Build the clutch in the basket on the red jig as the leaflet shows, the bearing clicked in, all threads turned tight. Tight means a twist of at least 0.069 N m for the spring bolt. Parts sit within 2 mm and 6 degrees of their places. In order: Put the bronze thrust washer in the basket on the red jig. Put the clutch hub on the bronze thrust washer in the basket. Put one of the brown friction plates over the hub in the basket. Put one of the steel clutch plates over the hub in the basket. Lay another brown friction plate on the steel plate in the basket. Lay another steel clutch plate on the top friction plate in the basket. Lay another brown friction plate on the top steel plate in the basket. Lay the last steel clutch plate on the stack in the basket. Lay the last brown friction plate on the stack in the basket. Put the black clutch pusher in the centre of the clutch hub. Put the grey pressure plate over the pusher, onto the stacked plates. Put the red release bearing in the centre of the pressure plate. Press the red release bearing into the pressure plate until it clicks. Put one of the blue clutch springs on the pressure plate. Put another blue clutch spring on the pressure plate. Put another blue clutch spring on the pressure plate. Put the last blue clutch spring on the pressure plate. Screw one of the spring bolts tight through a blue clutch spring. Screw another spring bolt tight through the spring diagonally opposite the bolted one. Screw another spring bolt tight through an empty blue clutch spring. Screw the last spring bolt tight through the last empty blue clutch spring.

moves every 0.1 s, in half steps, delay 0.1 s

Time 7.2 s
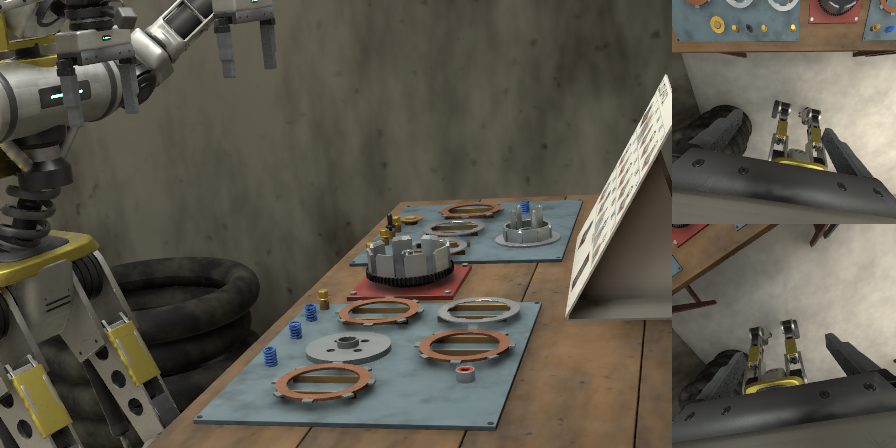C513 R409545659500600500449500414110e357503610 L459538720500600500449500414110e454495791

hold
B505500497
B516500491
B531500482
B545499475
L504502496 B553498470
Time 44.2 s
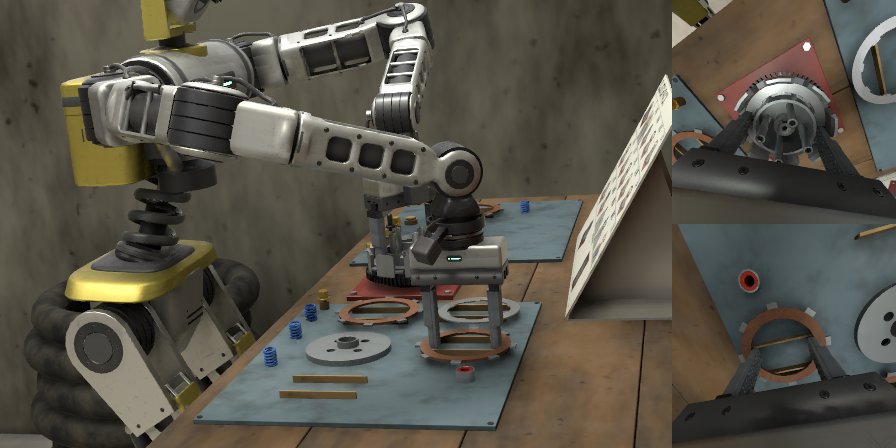C513 R525616575500600500405500530064e457538567 L515608660500600500585500552086e525527727

R496450524 L499440501
R494454547 L501434504
R491466572e500472503 L507440518500508500500
R489476589500500500500 L511454538500516500469
R489480598 L518484565500526500500
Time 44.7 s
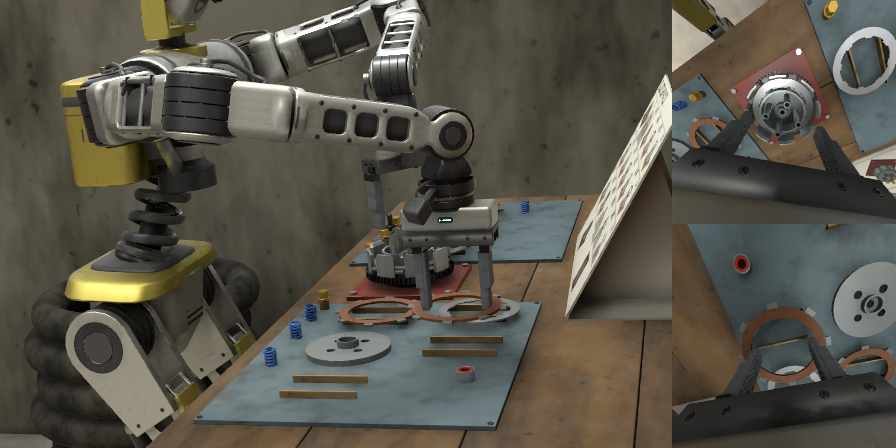C513 R524604587500600500405500530064e457532567 L516592663500600500587500549086e524519734

R489482601 L527514587501536501500
R487482599 L531526597501540501500
R487482599 L528526597500540500500
R489480598e533478529 L528526597500540500500
R489480598 L528526597501540499500e472516590
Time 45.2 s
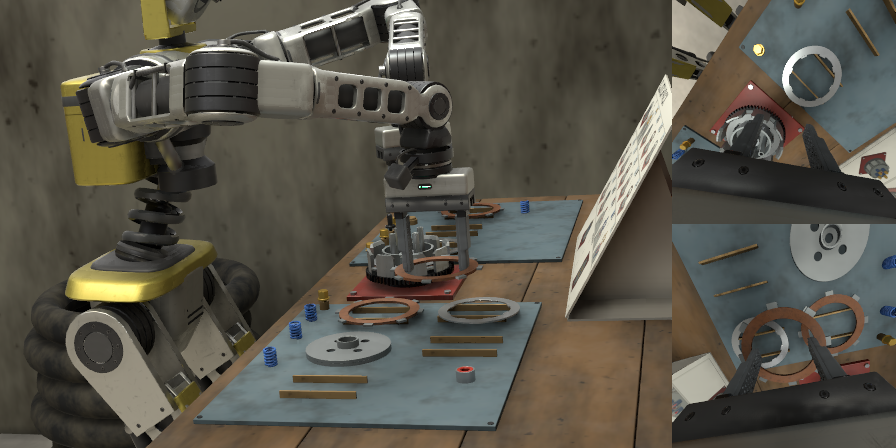C513 R520599615500600500405500530064e465527574 L523596687500600499599500516055e521524760

R487482599 L528526597501542499500e466514584
R487482596 L530524596500542500500
R487482596 L530526593501540501500
R487482599 L525532586503538500500
R489482598 L516538555501524499500
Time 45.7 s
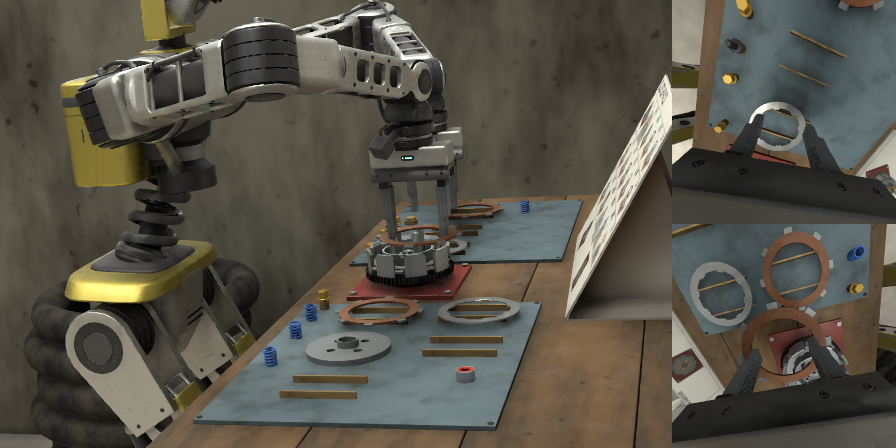C513 R517594642500600500405500530064e477524587 L531603714500600500597500478055e511530782

R489486589 L507538521500508500500
R491510567 L501522504
R495536540 L500508500
R497544517
R499538504
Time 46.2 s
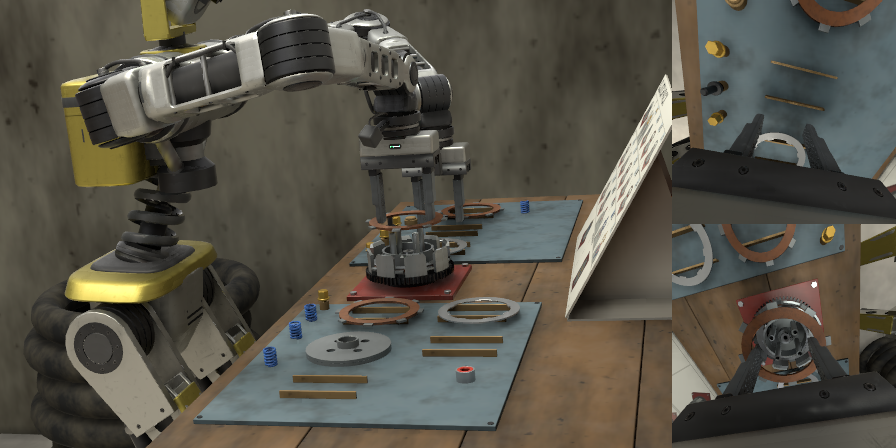C513 R515597660500600500405500530064e484526598 L533610719500600500596500471055e510532783

R500522500
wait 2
R500500500
hold
R500502500
R499506499500498500500
